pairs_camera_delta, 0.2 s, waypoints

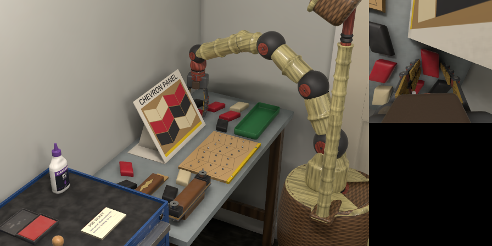R 58 -60 2648, -1 87 49, -97 -12 19, 60. Camera 1268, 0 -87 -49

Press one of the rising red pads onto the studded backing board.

position x=+0 y=+4 z=+2 rotation rx=+0.1 ry=+0.0 rz=+0.0
